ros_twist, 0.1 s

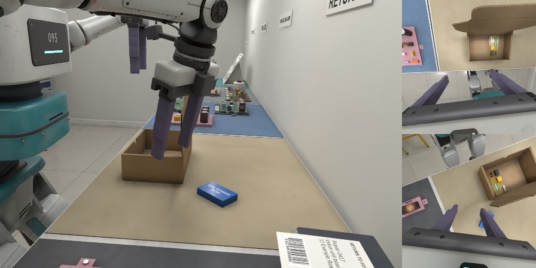R 444 -206 140, -20 17 -97, 60 80 2, 69. L 327 150 259, 0 0 -100, 0 -100 0, 128. Base. Camera 470 -754 332, 5 96 -29, 100 -4 4

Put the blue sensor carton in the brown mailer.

right_twist: {linear: {x: 0.190, y: 0.087, z: -0.120}, angular: {x: 0.07, y: 0.17, z: -0.37}}
right_gripper: {position: 0.069}
left_twist: {linear: {x: 0.000, y: 0.005, z: 0.000}, angular: {x: 0.00, y: 0.00, z: 0.00}}
left_gripper: {position: 0.128}
cmd_vel: {linear: {x: 0.000, y: 0.000}, angular: {z: 0.00}}
